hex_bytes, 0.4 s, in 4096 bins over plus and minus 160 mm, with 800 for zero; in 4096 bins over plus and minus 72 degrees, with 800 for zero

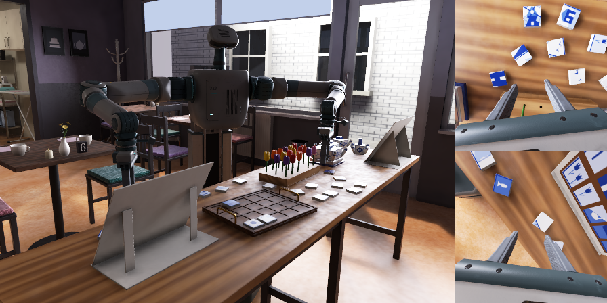R -337 433 1158, 0 100 1, 10 1 -99, 68. L 490 434 1704, 0 100 0, -43 0 -90, 68. Base. Camera 1276, 0 23 97, 100 -1 0

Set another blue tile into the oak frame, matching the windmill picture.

5E9B5D9EA80080080077A8713EE9F280080080077A800800800
